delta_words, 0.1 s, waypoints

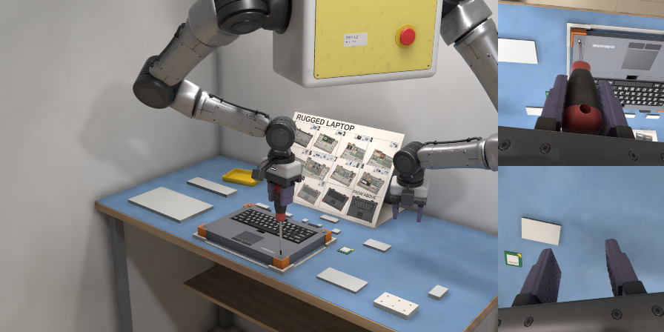R 426 711 1547, 6 98 17, 94 0 -33, 52. L 74 624 1465, -1 100 0, -68 -1 74, 31. Base. Camera 829, 0 34 94, 100 1 0

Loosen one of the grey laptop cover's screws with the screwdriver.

R right 1 up 1 tipaway 0 L right 2 down 6 ccw 30 close 31 B500500500
